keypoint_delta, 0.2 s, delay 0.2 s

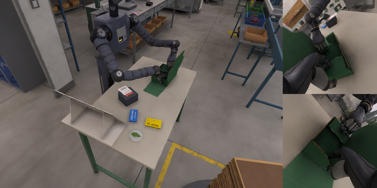R 227 905 1140, 17 98 -11, 56 -1 83, 0, tips 18 49 115, 20 63 123, 5 64 122, -12 76 122, -27 78 109. L 303 849 1339, 0 100 -1, 37 1 93, 50, tips 15 -16 124, 21 -79 125, 4 -83 125, -12 -77 121, -28 -90 109. Base. Camera 1721, 3 68 74, 100 -4 0

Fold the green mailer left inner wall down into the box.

R500498499496501495501501503t498489506i500496500m500494501r500482499l500482500 L504520503501502486488499507t500495500i500502500m500501500r500500501l500500500 B500500500
